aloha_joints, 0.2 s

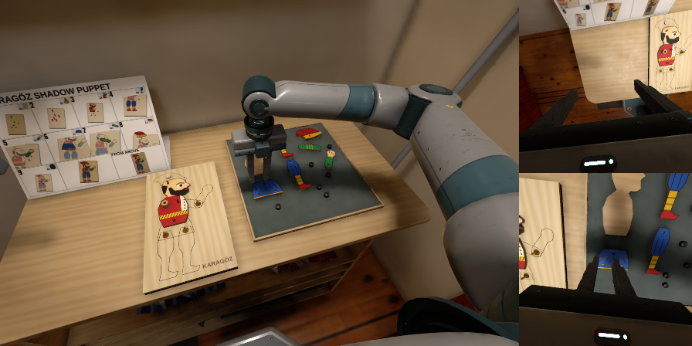R joints 77 35 -82 110 80 -93 77, 562 -142 72, 1 0 -100, -6 -100 -1, 30. L joints 104 65 -83 107 -78 107 -135, 529 410 296, 0 0 -100, 0 -100 0, 128. Torso joints 630. Base. Head -16 49. Camera 131 -20 602, 63 -18 -75, -28 -96 0
[1.817, 1.126, -1.444, 1.873, -1.360, 1.868, -2.356, 1.00, 1.345, 0.611, -1.438, 1.915, 1.390, -1.626, 1.344, 0.23, 0.630, 0.000, 0.000, 0.000, -0.279, 0.849]

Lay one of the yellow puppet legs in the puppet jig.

[1.817, 1.126, -1.444, 1.873, -1.360, 1.868, -2.356, 1.00, 1.334, 0.760, -1.422, 1.951, 1.398, -1.620, 1.249, 0.23, 0.630, 0.000, 0.000, 0.000, -0.279, 0.849]
